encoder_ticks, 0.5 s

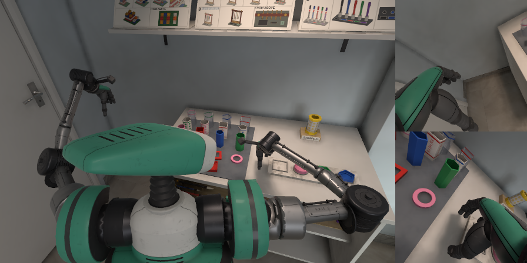R joints 123 93 -104 128 60 -68 55, 501 -360 64, 0 0 -100, 97 -25 0, 70, tips 15 4 124, 24 89 125, 6 89 125, -10 40 66, -21 39 59. L joints 105 43 -42 73 58 -97 16, 669 328 287, 0 0 -100, -100 0 0, 96, tips 15 12 123, 21 -106 124, 4 -106 125, -13 -107 122, -28 -104 102. Torso joints 116. Base. Camera -237 -103 784, 81 2 -59, -1 -100 -5
3445,3107,866,3507,2735,1273,2676,70,15,4,124,24,89,125,6,89,125,-10,40,66,-21,39,59,3245,2541,1566,2878,2711,939,2225,96,15,12,123,21,-106,124,4,-106,125,-13,-107,122,-28,-104,102,116,0,0,2048

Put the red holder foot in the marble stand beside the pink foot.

3458,2878,844,3538,2707,1202,2890,70,15,4,124,24,89,125,6,90,125,-10,41,65,-21,39,59,3243,2541,1566,2878,2711,941,2225,96,15,12,123,21,-106,124,4,-106,125,-13,-107,122,-28,-104,102,117,0,0,2048
